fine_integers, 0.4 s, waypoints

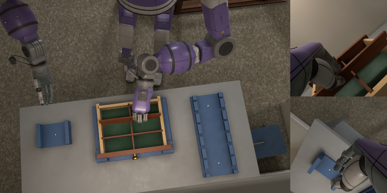R 468 -334 111, 94 27 -20, -17 -15 -97, 16, tips 15 31 125, 22 62 125, 4 62 125, -12 63 122. L 465 54 120, 41 2 -91, -91 -1 -41, 0, tips 16 -41 124, 21 -59 127, 3 -54 125, -13 -51 121. Base. Camera 622 112 1193, -22 -4 -98, -16 99 0
46790,-33367,11087,-15589,10672,-9846,1600,1471,3132,12466,2152,6249,12515,370,6215,12507,-1208,6257,12151,46520,5430,12006,-19932,19639,-4102,10,1640,-4131,12400,2143,-5851,12729,340,-5431,12507,-1270,-5058,12124,0,0,0

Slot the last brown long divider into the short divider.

46781,-33337,11064,-15448,10654,-9819,1609,1557,3156,12465,2249,6295,12550,368,6222,12505,-1208,6274,12157,46499,5376,11661,-19902,19673,-3860,0,1439,-6110,11513,2077,-4819,12413,396,-4900,12257,-1183,-4731,12035,3,23,-6
